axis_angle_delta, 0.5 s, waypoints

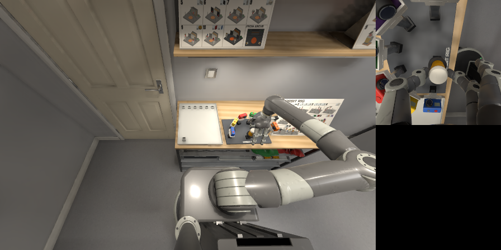R 466 -321 118, -5 0 -100, -100 -2 5, 35, tips 0 -31 175, 30 95 176, 0 28 178, -30 95 177. Base. Camera 10 156 900, 55 -1 -84, -1 -100 0

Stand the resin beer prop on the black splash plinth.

position: 0.0 0.0 -0.3; rotation: -0.04 0.67 0.74 0.2; gripper: 2.2; thumb: 0.0 -0.1 0.0; index: 0.0 0.0 0.0; middle: 0.0 0.1 0.0; ring: 0.0 0.0 0.0
base: 0.0 0.0 0.0
